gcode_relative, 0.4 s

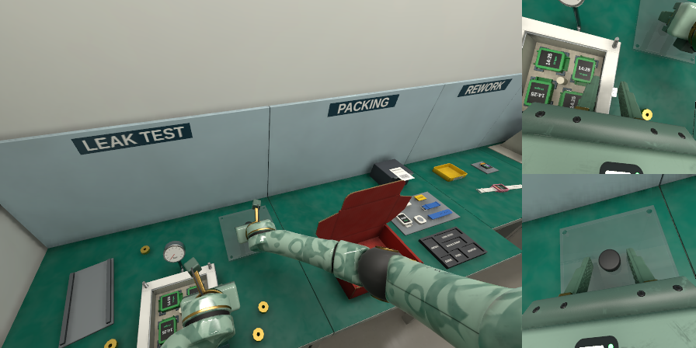R 603 -142 30, 72 0 -69, 0 -100 0, 56. L 386 10 103, 58 -2 -81, -2 -100 1, 32. Base. Camera 119 -27 678, 74 -25 -63, -32 -95 0

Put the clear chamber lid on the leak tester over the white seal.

T1 G91 G1 X-0.1 Y-0.7 Z-0.2
T2 G91 G1 X0.0 Y0.2 Z16.8
